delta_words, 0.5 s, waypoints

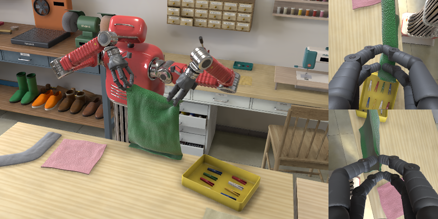R -161 721 1502, 38 80 -46, -48 -25 -84, 0, tips 17 -18 145, 18 -1 144, -18 4 147, -18 -5 148. L 54 741 1402, -46 88 7, 40 14 91, 0, tips 18 4 146, 18 -5 147, -18 -12 144, -18 5 143. Camera 1074, 1 49 87, 100 -2 0

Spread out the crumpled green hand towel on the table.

R left 8 down 19 near 16 tipnear 1 cw 1 close 1t501525487i500467474m500460469r500541468 L left 7 down 18 near 16 tipnear 1t500472481i500542468m500532480r500470480
